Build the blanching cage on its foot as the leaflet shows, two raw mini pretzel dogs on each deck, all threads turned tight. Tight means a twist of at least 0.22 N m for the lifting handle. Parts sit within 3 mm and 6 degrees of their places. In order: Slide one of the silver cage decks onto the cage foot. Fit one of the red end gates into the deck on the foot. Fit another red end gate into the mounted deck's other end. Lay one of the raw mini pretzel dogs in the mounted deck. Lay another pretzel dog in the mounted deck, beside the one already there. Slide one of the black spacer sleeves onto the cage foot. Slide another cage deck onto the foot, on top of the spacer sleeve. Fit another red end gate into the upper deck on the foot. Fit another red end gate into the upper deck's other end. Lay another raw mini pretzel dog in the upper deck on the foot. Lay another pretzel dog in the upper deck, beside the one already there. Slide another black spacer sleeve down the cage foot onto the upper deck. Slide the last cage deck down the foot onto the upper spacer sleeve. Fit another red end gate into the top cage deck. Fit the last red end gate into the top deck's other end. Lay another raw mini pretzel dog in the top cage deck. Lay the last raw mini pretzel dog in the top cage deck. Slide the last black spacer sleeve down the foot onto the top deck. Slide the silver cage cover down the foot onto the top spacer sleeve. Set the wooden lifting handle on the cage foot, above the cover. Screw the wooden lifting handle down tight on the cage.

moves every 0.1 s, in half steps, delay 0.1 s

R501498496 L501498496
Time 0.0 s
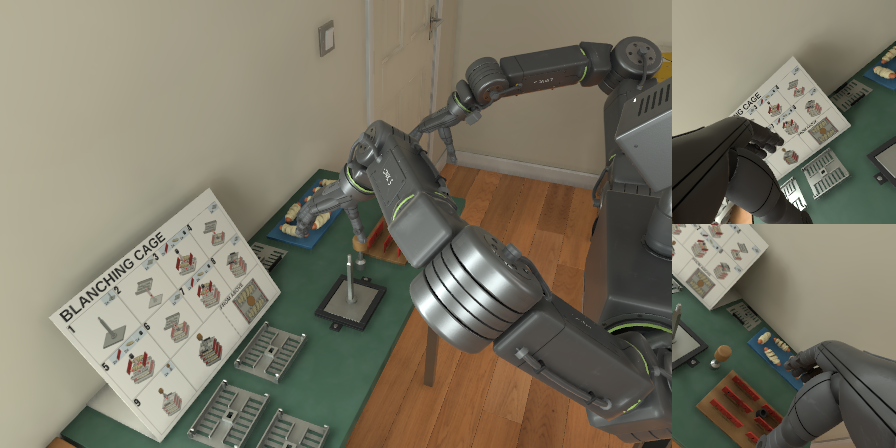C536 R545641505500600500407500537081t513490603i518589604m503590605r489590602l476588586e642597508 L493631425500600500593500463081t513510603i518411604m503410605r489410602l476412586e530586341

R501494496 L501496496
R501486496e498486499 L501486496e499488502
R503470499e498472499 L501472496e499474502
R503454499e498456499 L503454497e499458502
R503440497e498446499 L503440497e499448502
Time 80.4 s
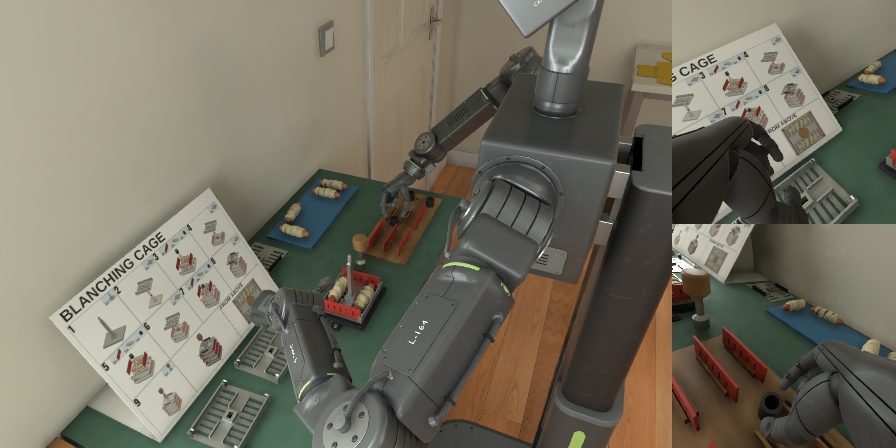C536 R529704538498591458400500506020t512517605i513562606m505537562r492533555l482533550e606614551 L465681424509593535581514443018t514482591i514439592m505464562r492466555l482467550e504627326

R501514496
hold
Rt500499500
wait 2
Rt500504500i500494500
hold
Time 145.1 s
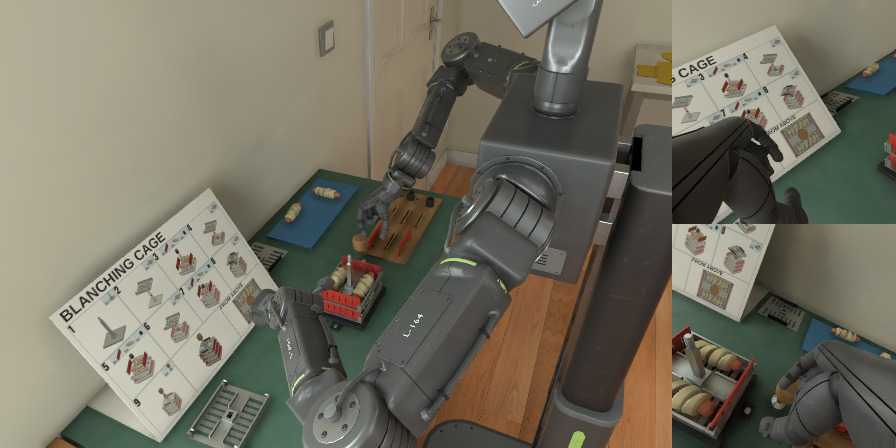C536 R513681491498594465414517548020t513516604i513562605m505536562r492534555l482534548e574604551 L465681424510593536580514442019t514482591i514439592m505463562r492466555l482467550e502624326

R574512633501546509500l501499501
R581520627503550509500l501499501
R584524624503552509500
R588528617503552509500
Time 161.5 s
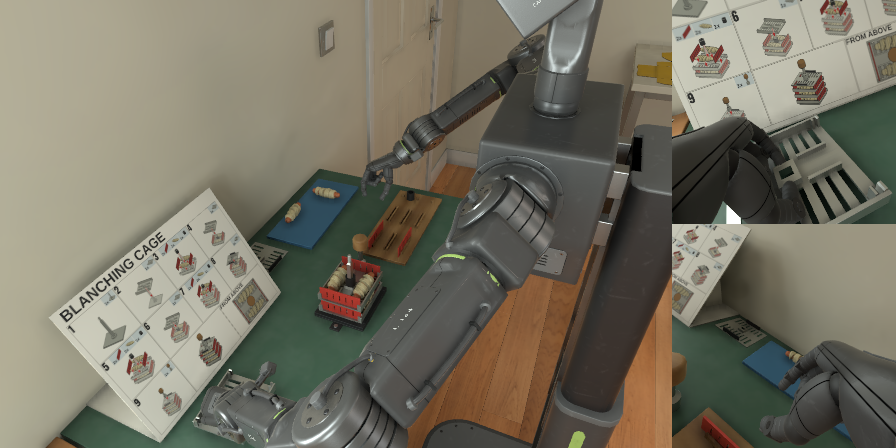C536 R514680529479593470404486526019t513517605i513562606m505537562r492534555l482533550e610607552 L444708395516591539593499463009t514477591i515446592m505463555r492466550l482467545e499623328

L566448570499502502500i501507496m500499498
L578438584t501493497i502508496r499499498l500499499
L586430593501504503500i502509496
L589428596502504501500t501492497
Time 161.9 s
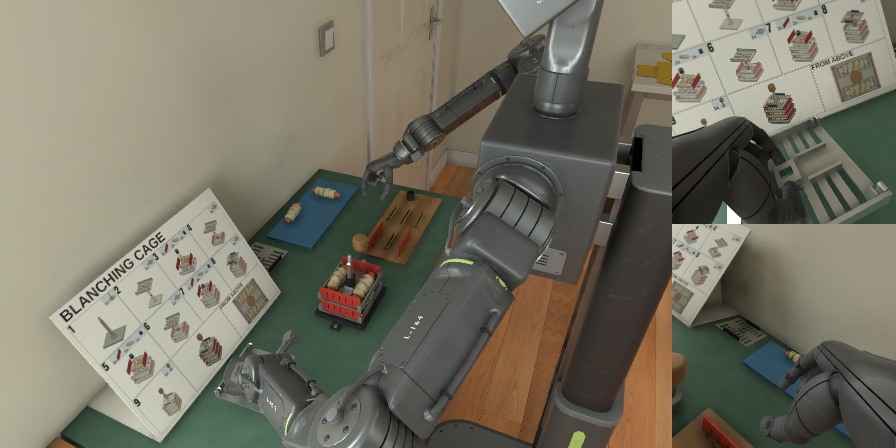C536 R514680529479593470404486526019t513517605i513562606m505537562r492534555l482533550e610607552 L454700406516591538593499463010t515477591i515447592m505462553r492465548l482465543e503624325

L591426597502506501500r500499499e496516511
L591426597e489522522
L589424596500506500500e482528530
L589426596e479540539
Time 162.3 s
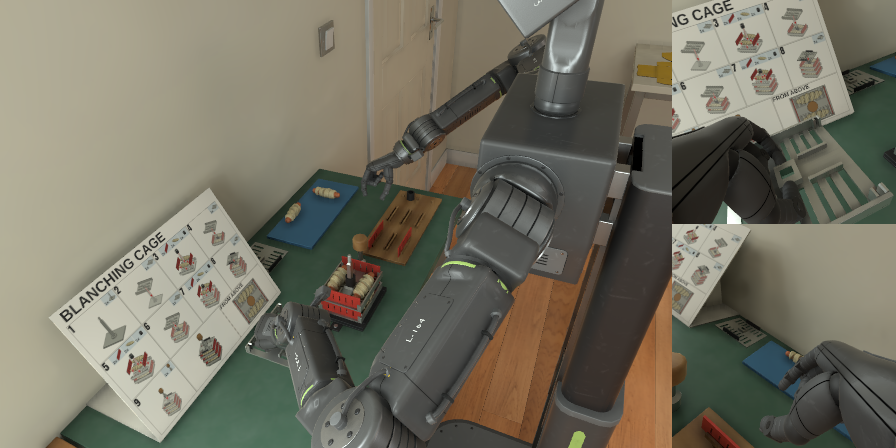C536 R514680529479593470404486526019t513517605i513562606m505537562r492534555l482533550e610607552 L468689422516591538592500460010t515477591i515447592m505462553r492464547l482465543e504627326

L589426596500506500500
L586432591
L577442582
L562456562
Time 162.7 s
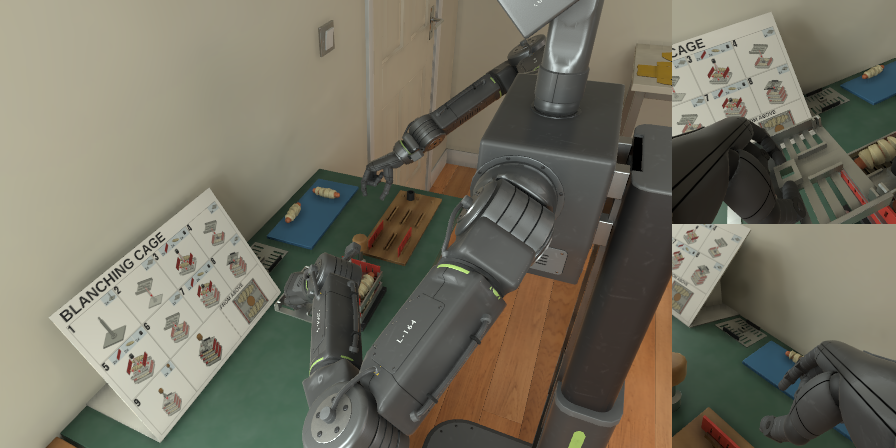C536 R514680529479593470404486526019t513517605i513562606m505537562r492534555l482533550e610607552 L481678437517591538591500458010t515477591i515447592m505462553r492464547l482465543e500634333

L538474538503502499500
hold
hold
hold
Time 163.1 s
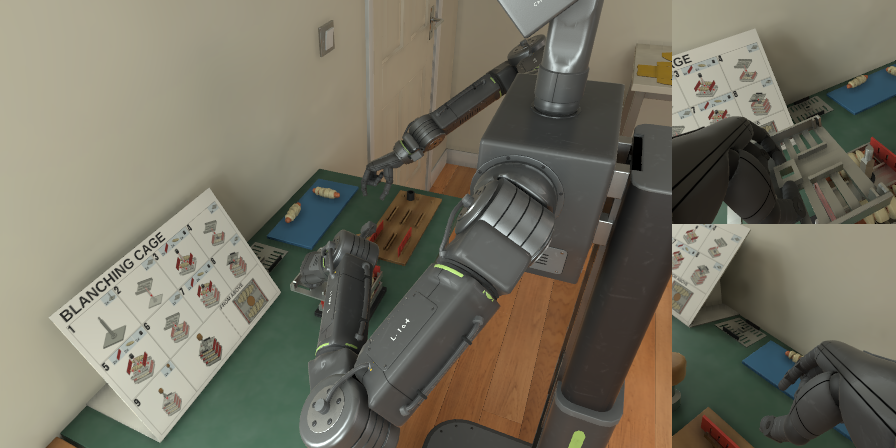C536 R514680529479593470404486526019t513517605i513562606m505537562r492534555l482533550e610607552 L487673443518591538591500458010t515477591i515447592m505462553r492464547l482465543e498640340

hold
hold
L522502541
L542504583500498500500e487562599
L557504611
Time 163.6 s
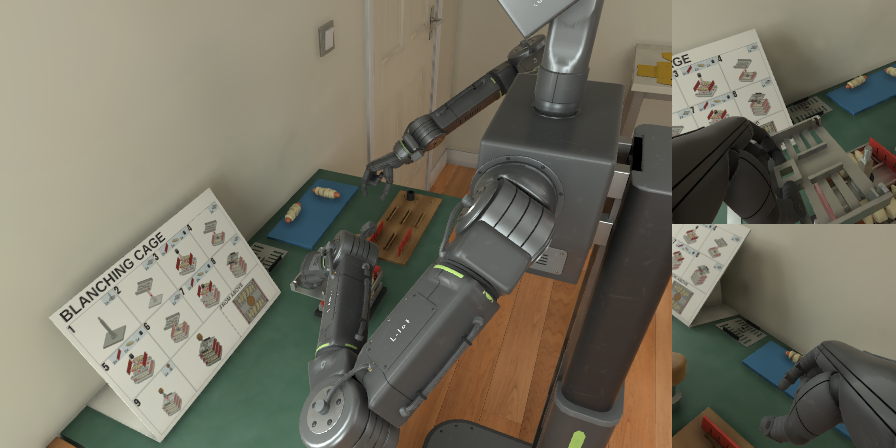C536 R514680529479593470404486526019t513517605i513562606m505537562r492534555l482533550e610607552 L488674444518591538590500457010t515477591i515447592m505462553r492464547l482465543e498641341

L556504613
L546510586
L531514554
L517520525
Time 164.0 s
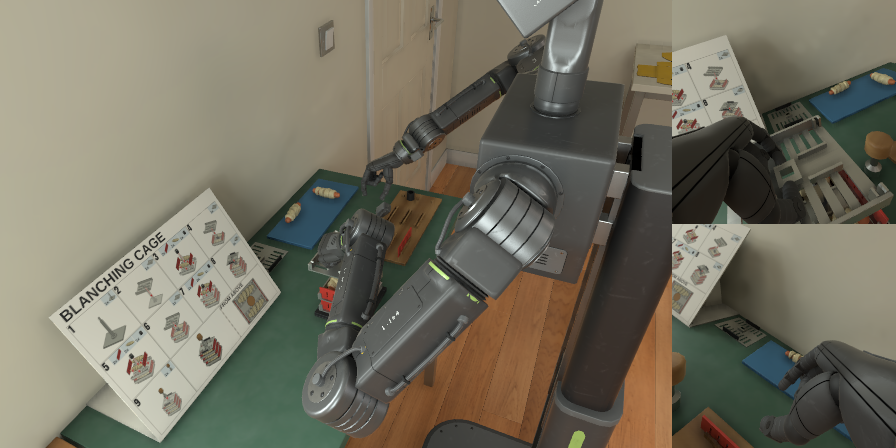C536 R514681529479593470404487526019t513517605i513562606m505537562r492534555l482533550e610607552 L496675461518591538591500458010t515477591i515447592m505462553r492464547l482465543e497652360

L508520507
hold
hold
hold
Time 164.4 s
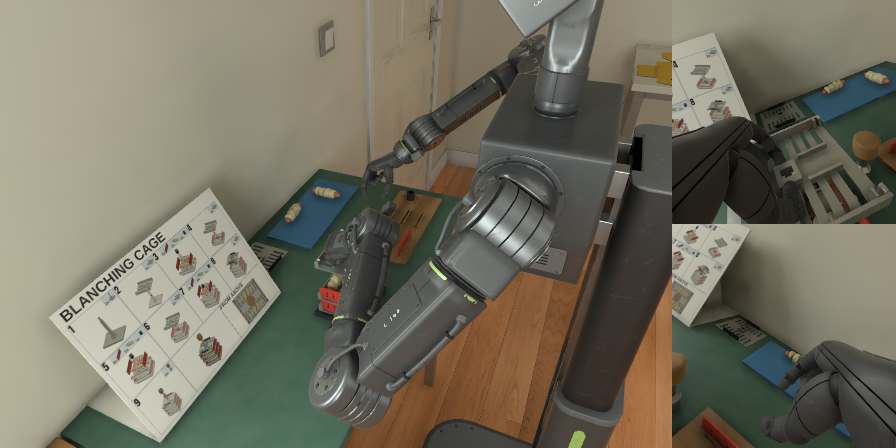C536 R514680529479593470404486526019t513517605i513562606m505537562r492534555l482533550e610607552 L498678464518591538591500458010t515477591i515447592m505462553r492464547l482465543e499655364

hold
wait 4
L499498497
hold
hold
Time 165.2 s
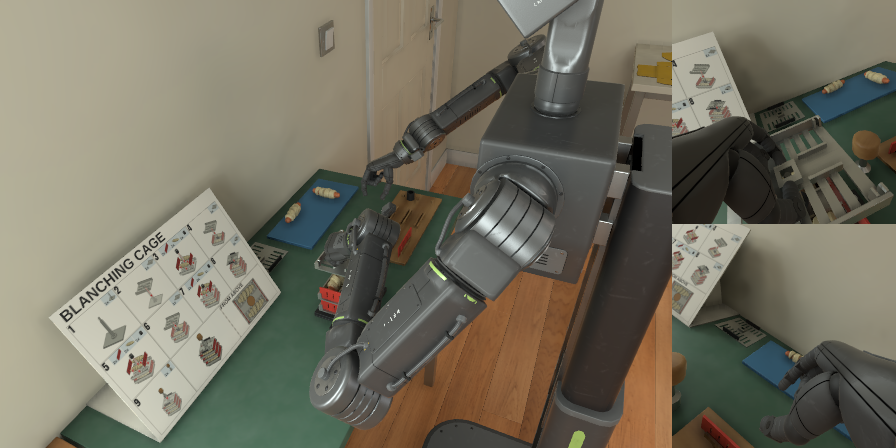C536 R514680529479593470404486526019t513517605i513562606m505537562r492534555l482533550e610607552 L498678465518591538591500458010t515477591i515447592m505462553r492464547l482465543e499655364

hold
L501518496
L501536496
L501558496
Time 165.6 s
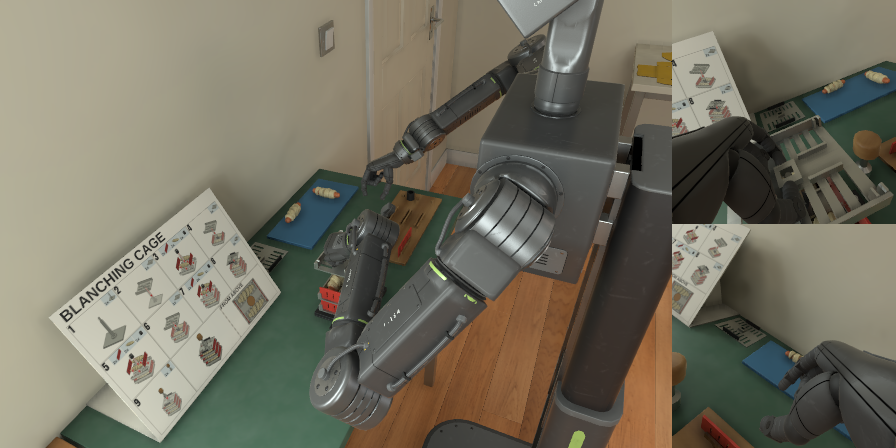C536 R514680529479593470404486526019t513517605i513562606m505537562r492534555l482533550e610607552 L497679465518591538591500458010t515477591i515447592m505462553r492464547l482465543e499655364

L501568496e518512491
L501564496499498502500e514510494
L501552496e512508495
L501530496
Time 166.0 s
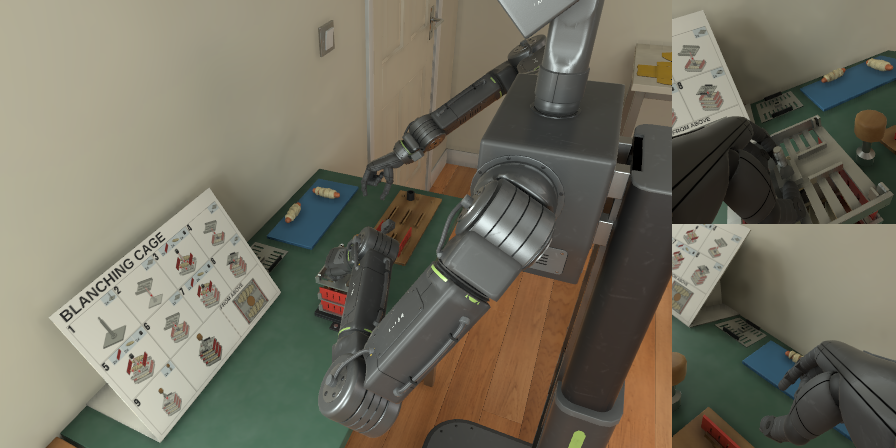C536 R514680529479593470404486526019t513517605i513562606m505537562r492534555l482533550e610607552 L497689464517591538591500458010t515477591i515447592m505462553r492464547l482465543e502657362

L501516496500500500500t502492496
hold
hold
L501500498
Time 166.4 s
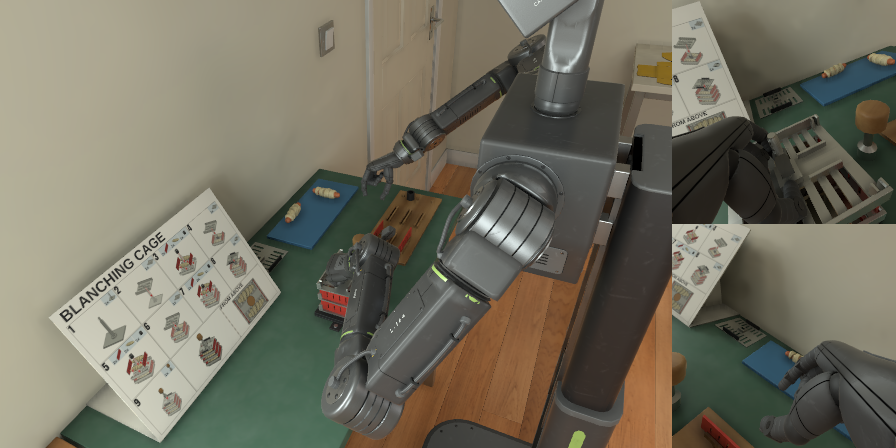C536 R514680529479593470404486526019t513517605i513562606m505537562r492534555l482533550e610607552 L497692464517591538591500459010t516477591i515447592m505462553r492464547l482465543e503657362

hold
hold
Rt500498500i500503500m500500502
Rt500490501i501511501m499500514
Rt500481500i503519500m498514532
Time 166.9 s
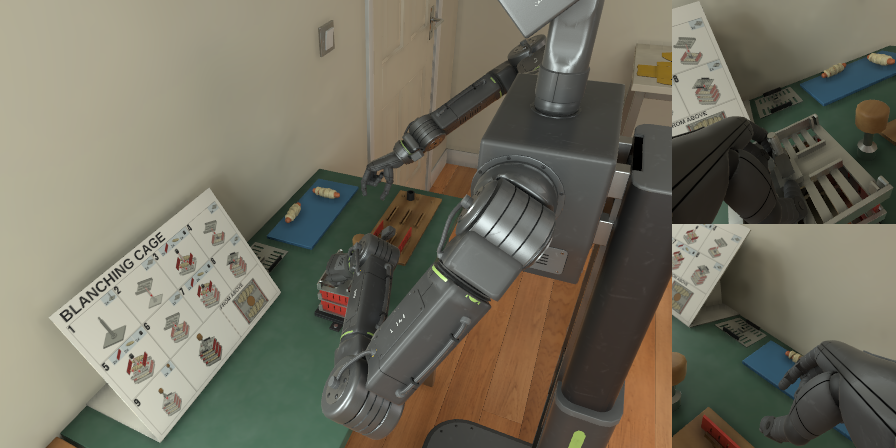C536 R514680529479593470404486526021t513516605i513563606m505537563r492534555l482533550e610607552 L497692464517591538591500459010t516477591i515447592m505462553r492464547l482465543e503657362

Rt500476499i504520499m498542539
Rt500481498i505515498m501550527
Ri504509498m502534510
Ri503504499m502518500
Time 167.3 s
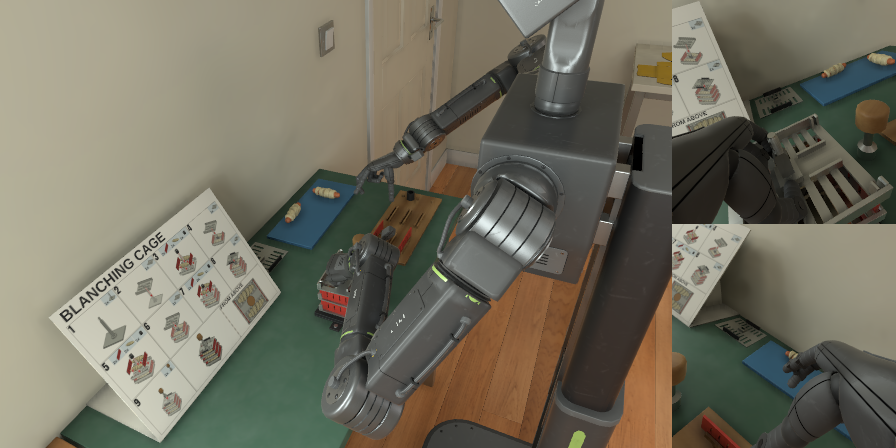C536 R514680529479593470404486526079t513491604i518586605m504579606r492534555l482533550e610607552 L497692464517591538591500459010t516477591i515447592m505462553r492464547l482465543e503657362

hold
Rm500504500
hold
Rt500507501i500497501m500496500 Lt500494498i501507497
Rt500513501i500492501m500491500 Lt500498499i500502499
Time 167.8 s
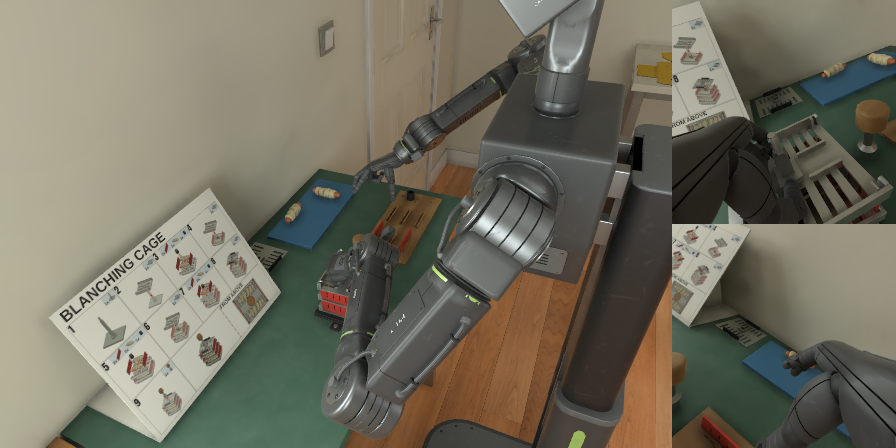C536 R514680529479593470404486526081t513489603i520589604m505590605r492534555l482533550e610607552 L497692464517591538591500459010t516477591i515447592m505462553r492464547l482465543e503657362

Rt500516501i500488501m500488500 L501498498t500501500i500499500
Rt500513500i500489500m500488500 L501496498t500502500
R503502497501502498500t500513500i500490499m500488500 L501494498t500502500i500498500
R509516499502508494500t500514500i500490500m500488500 L501484498t500503500i500498500
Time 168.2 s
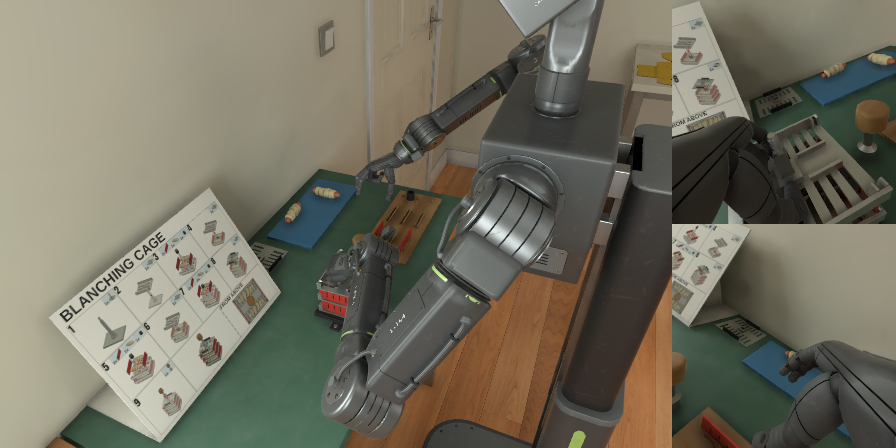C536 R514680529479593470404486526059t513505604i520577606m505577605r492534555l482533550e610607552 L497692464517591538591500459012t516478591i515445592m505462553r492464547l482465543e503657362

R515534501504516489500t500515500i500488500m500488500 L501474496t499506501i499494500m500500501r500501501l500500501
R520548502506522483500t500512500i500488500m500488500 L495460484500502500500t498504500m500501505r500502503l500501503
R522552503505524478500t500503500i500488500m500488500 L485454463499508502500t498501499m500502506r500501505l500501502
R522550503504524480500t500503500i500494500m500495500 L465456426500528506500m500501506l500501504
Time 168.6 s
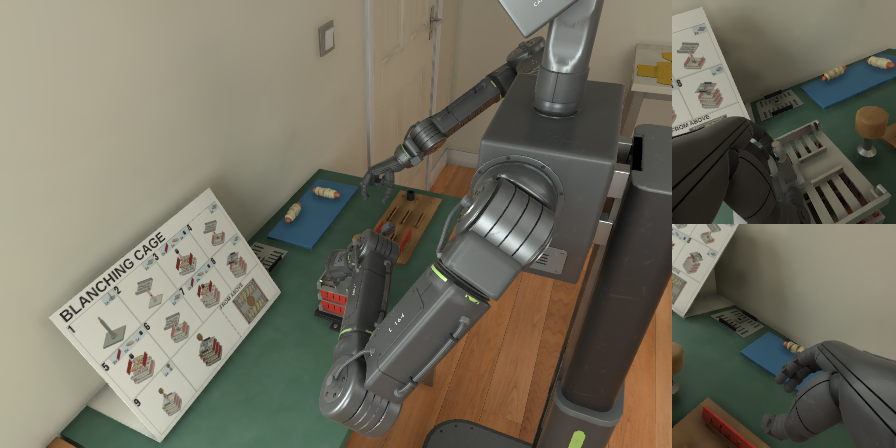C536 R516685529482594473406491532028t513522605i520563605m505562605r492534555l482533550e609609552 L497689464517591538591500459019t515483591i515440592m505463555r492465548l482465544e502657362

R518544502504520482500t500502500i500494500m500495500 L449464391501550511500i499500499m500500504r500500502
R513530500504514489500t500503499i500498499m500498499 L436474366500572513500m500500503r500500502
Rt500505499i500497499m500496499r500500498l500500498 L434478354502582513500m500500502l500500501
Rt500501500i500499500m500499500r499500500l500500499 L435482363505580512500r500500502l500500501
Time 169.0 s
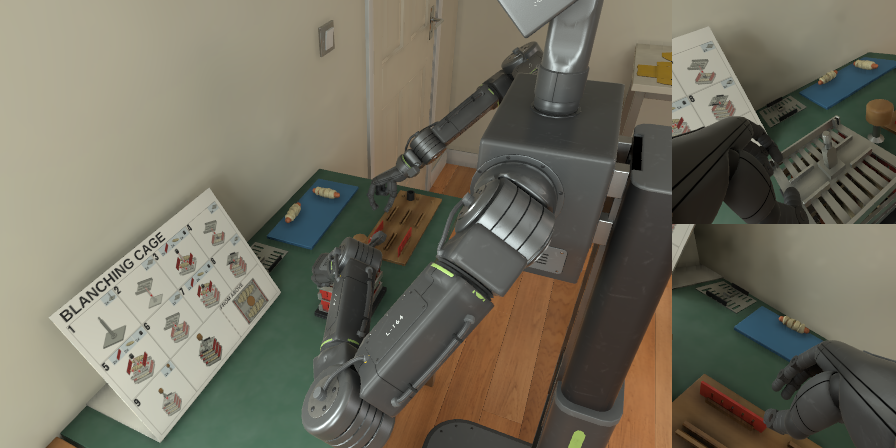C536 R519692530488596476409499542017t513525604i520554605m505554605r492534555l482533550e607611552 L491684451521592533580504440018t514482590i514439591m505464561r492466552l482466548e497643345

Rt500504499i500497500m500498500r500500499l500500499 L438482375508570513500r500500502
Rt500498501i500501501m500500501 L439484390509558511500l501500501
Ri500500501r500500501l500500501 L442486399510546509500
Ri500501500m500501500 L450490414508536507500r500500501
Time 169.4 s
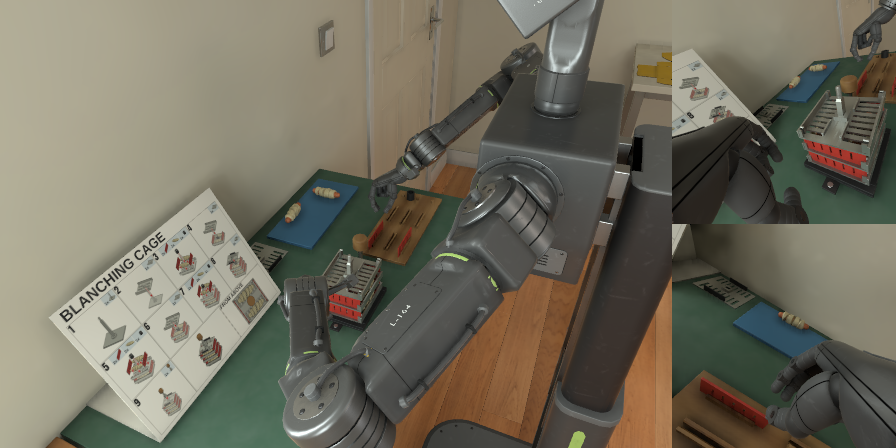C536 R519693530489597477410500543012t513528604i520552605m505552605r492533554l482533549e606612552 L482682430527593525548509413018t514482590i514439591m505464562r492466555l482466549e497621329

L467494441507524504500l500501501
hold
L495498488
hold
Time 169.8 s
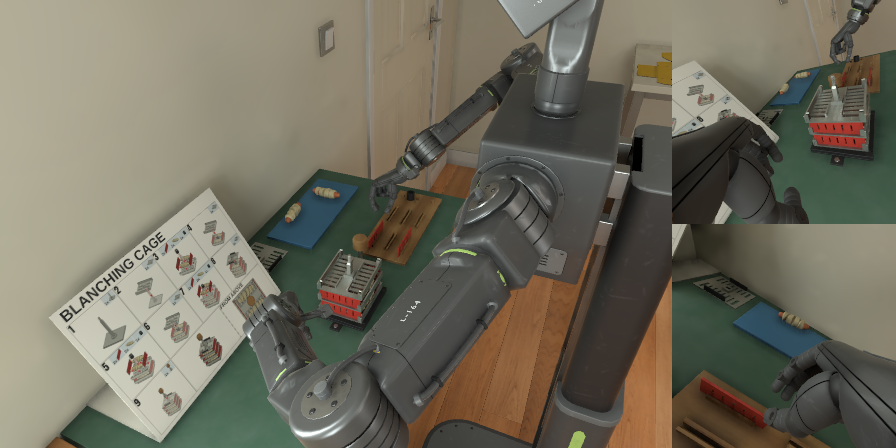C536 R519693530489597477410500543016t513525605i520553605m505553605r492533556l482533550e606612552 L476681419528593524534514407018t514482590i514439591m505464562r492466555l482467550e499615325

hold
hold
R493520477 L503498499
R482538458498500499500
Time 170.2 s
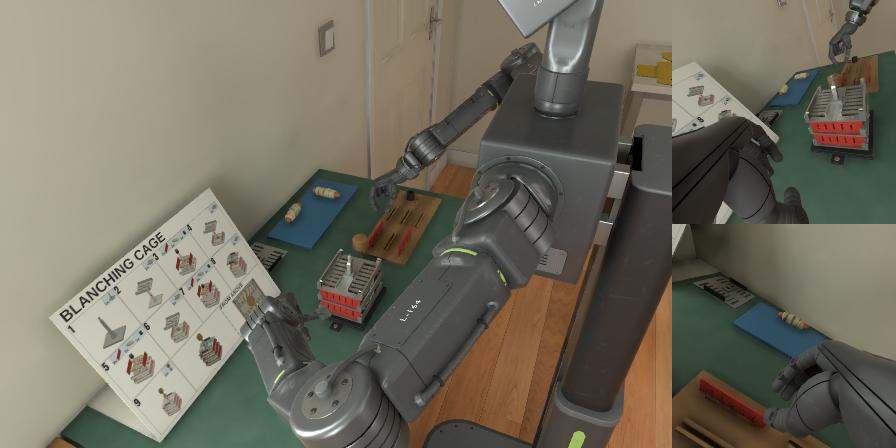C536 R519693530489597477410500543016t513525605i520553605m505553605r492533556l482533550e606612552 L475680419528593524533514407018t514482590i514439591m505464562r492466556l482467550e499615325

R479550449
R480550458
R490544474
R496536486
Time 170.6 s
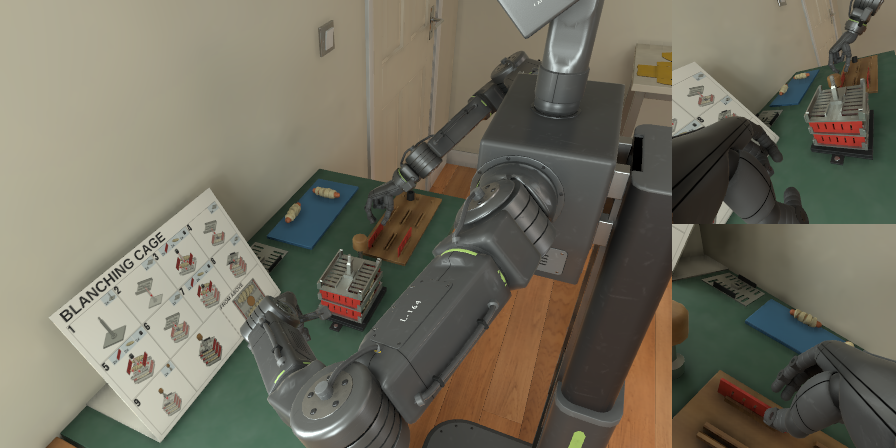C536 R517699524489597476410501543016t513525605i520553605m505553605r492533556l482533550e601617551 L475680419528593524533514407018t514482590i514439591m505464562r492466556l482467550e499615325

R502524494
hold
hold
hold
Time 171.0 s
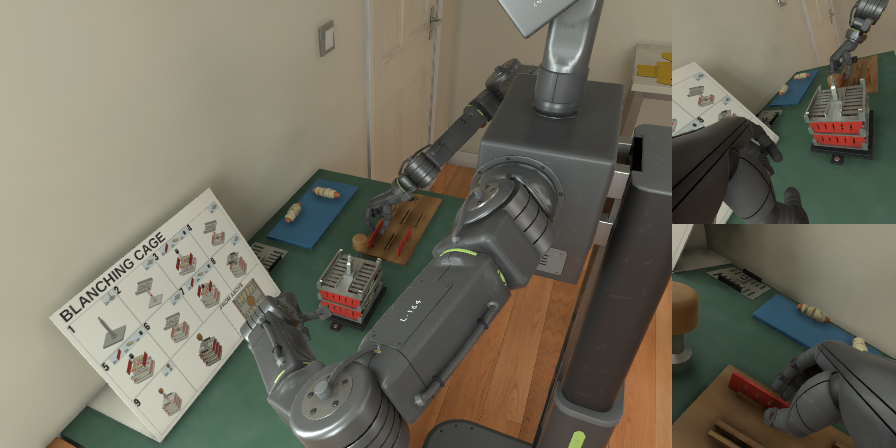C536 R516704523489597476410501543016t513525605i520553605m505553605r492533556l482533550e598620550 L475680419528593524533514407018t514482590i514439591m505464562r492466556l482467550e500615325

hold
Rt500507500i500496500m500495500
R503500499
Rt500507499i500495500m500495500
Rt500506499i500495500m500495500
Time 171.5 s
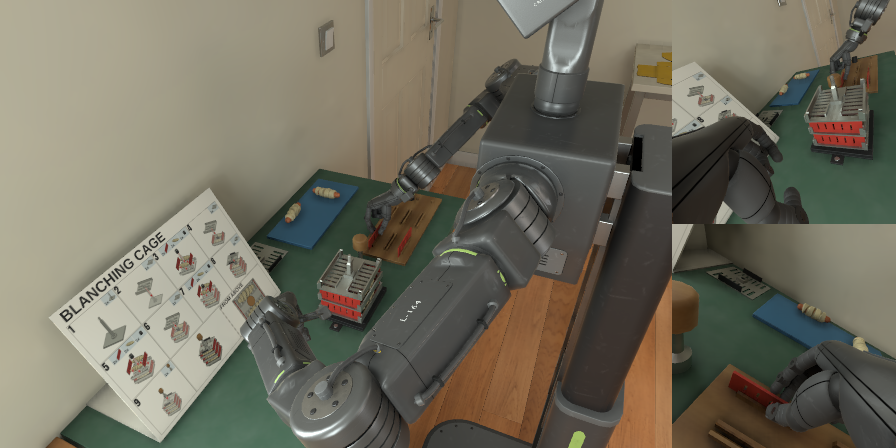C536 R516705522489597476410501543006t513531605i520550605m505549605r492533556l482533550e598620550 L475680419528593524533514407018t514482590i514439591m505464562r492466556l482467550e499615325

Rt500505500i500495500m500495500
Ri500495500m500495500
Rt500501499i500499499m500499499
R503500499500498500500t501507497i499498499m500497498r500501499l500500499
